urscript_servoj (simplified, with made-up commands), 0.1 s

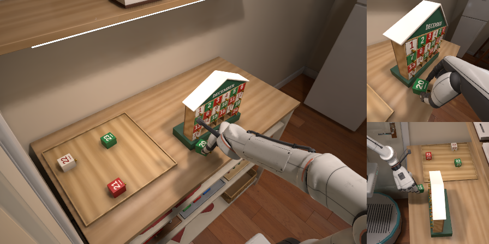R joints 12 -15 140 -53 29 95, 518 -134 97, 36 18 -91, 36 -93 -4, 22, tips 21 37 176, 22 96 178, 9 64 89, -14 61 79, -31 60 72. Torso joints 448. Base. Camera 89 345 852, 55 -44 -71, -58 -81 6
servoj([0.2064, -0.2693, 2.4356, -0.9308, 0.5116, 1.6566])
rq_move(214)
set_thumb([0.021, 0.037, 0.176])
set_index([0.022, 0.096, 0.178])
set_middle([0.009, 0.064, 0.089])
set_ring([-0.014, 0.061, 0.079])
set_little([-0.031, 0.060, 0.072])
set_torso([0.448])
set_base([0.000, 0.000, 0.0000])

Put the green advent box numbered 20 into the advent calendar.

servoj([0.2464, -0.1830, 2.4133, -1.2520, 0.5289, 2.1008])
rq_move(242)
set_thumb([0.024, 0.062, 0.170])
set_index([0.025, 0.072, 0.171])
set_middle([0.009, 0.064, 0.090])
